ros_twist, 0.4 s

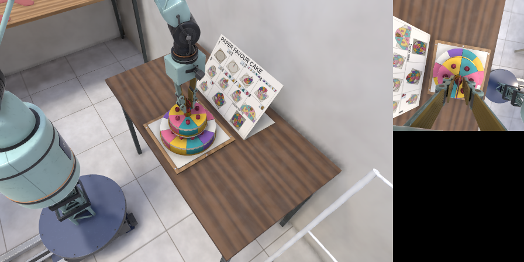R 629 -189 197, 0 0 -100, -100 -4 0, 28. Base. Camera 265 -797 971, 33 49 -80, 83 -56 0

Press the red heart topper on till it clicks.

twist: {linear: {x: 0.000, y: 0.000, z: 0.022}, angular: {x: 0.00, y: 0.00, z: -0.09}}
gripper: {position: 0.028}
cmd_vel: {linear: {x: 0.000, y: 0.000}, angular: {z: 0.000}}
